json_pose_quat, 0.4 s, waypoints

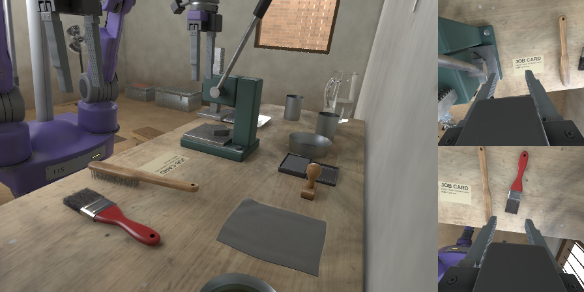R 427 -267 239, 4 2 -100, 4 -100 -1, 50. L 481 28 230, 4 -2 -100, -5 -100 1, 50. Camera 818 -569 325, -39 84 -38, 89 45 7
{"right": {"position": [0.427, -0.267, 0.239], "rotation": [0.008, -1.000, -0.022, -0.018], "gripper": 0.050}, "left": {"position": [0.481, 0.028, 0.230], "rotation": [0.008, 1.000, -0.023, 0.020], "gripper": 0.050}}

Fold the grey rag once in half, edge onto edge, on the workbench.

{"right": {"position": [0.525, -0.245, 0.176], "rotation": [0.047, -0.980, -0.148, -0.121], "gripper": 0.034}, "left": {"position": [0.536, -0.056, 0.191], "rotation": [0.043, 0.982, -0.135, 0.122], "gripper": 0.034}}
